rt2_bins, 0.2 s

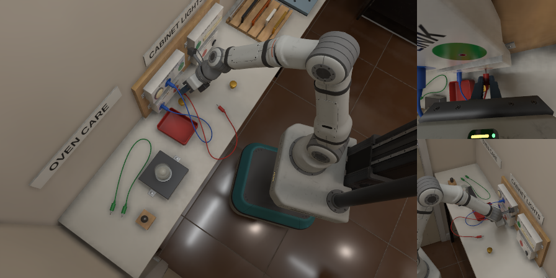R 612 -80 54, 53 25 -81, -28 -85 -45, 13. Base. Camera 440 406 1036, 2 -32 -95, -96 -26 6

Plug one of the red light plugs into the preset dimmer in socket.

0 129 128 128 128 128 128 254 128 128 128
